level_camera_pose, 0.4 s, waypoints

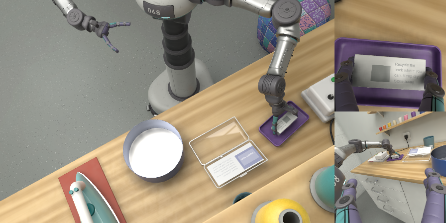R -256 864 646, 89 7 -44, -45 25 -86, 83, tips 0 -50 96, 8 49 97, -8 49 97. L 273 1039 381, 34 85 -40, -76 0 -65, 83, tips 0 48 97, 8 -47 97, -8 -50 96. Camera 1927, -11 91 39, 99 12 0
R436716412589507456455525414083t500500500i500500500m500500500 L568760345534585460424500435083t500500500i500500500m500500500

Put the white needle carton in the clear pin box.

L559746343533585458421500439070t500490503i500508502m500507503
